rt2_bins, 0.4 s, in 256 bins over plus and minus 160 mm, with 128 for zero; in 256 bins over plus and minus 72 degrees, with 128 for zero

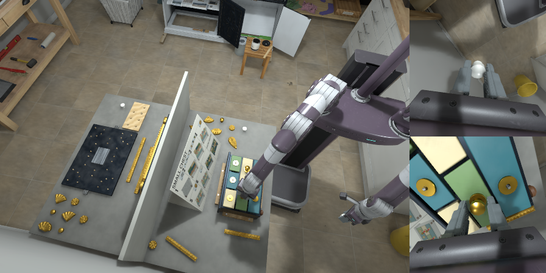R 503 -394 131, 1 0 -100, 25 97 0, 36. L 478 52 202, 0 0 -100, -82 57 0, 26. Base. Camera 863 -513 1255, -47 -13 -87, -31 95 3

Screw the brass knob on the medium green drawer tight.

0 128 128 128 128 128 128 255 128 128 128 128 128 128 252 128 128 128
